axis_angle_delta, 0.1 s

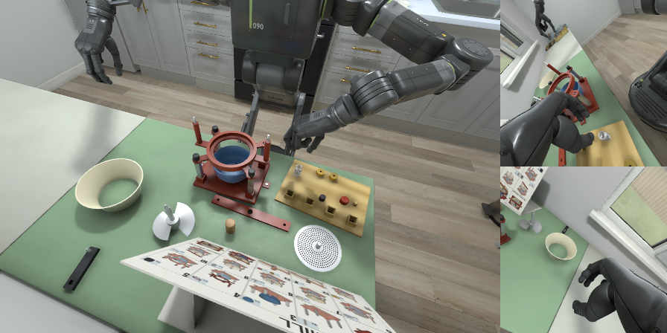R 412 -373 231, 0 0 -100, 100 -1 0, 34, tips 15 22 124, 24 71 125, 7 71 125, -10 40 66, -22 39 60. L 393 198 125, 1 0 -100, -7 100 0, 28, tips 15 -25 125, 24 -68 126, 6 -69 125, -10 -40 66, -21 -39 60. Base. Camera 866 191 562, -62 -19 -76, -32 95 3

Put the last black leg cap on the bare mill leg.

right position: 0.0 0.0 0.0; thumb: 0.0 0.0 0.0; index: 0.0 0.0 0.0; middle: 0.0 0.0 0.0; ring: 0.0 0.0 0.0; little: 0.0 0.1 0.0
left position: 3.0 4.1 -2.7; rotation: 0.04 0.05 -1.00 8.5; gripper: 2.8; thumb: 0.0 0.0 0.0; index: 0.0 0.0 0.0; middle: 0.0 -0.1 0.0; ring: 0.0 0.0 -0.1; little: 0.0 0.0 0.0
base: 0.0 0.0 0.0
